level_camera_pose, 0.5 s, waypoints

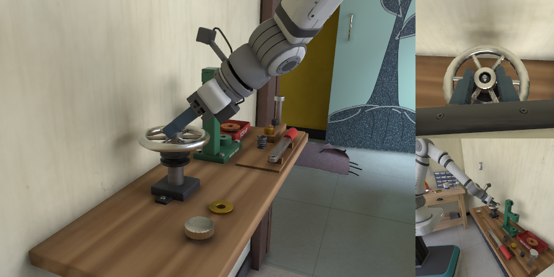R -59 186 615, -74 64 22, 29 0 96, 31. Camera 314, 0 32 95, 100 0 0
R485547404426564522529500596031

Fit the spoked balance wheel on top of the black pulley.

R485549404426564522529500596044
